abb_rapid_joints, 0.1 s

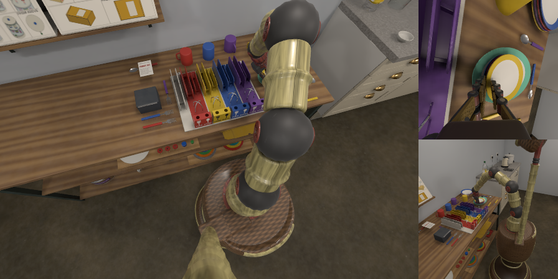R joints 32 21 38 79 -49 32 4, 555 -457 63, 4 -50 -87, 8 -86 50, 12. Torso joints 129. Base. Camera 30 162 837, 36 -17 -92, -44 -90 0
MoveAbsJ [32.0,21.1,38.0,79.3,-49.3,31.8,3.6], vmax, fine, tool0;
g_MoveTo 11.5;
Set_torso [129.2];
Set_base [0.0,0.0,0.0];

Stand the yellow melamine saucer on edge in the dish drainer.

MoveAbsJ [32.0,21.3,37.9,79.3,-49.1,31.8,3.3], vmax, fine, tool0;
g_MoveTo 0.0;
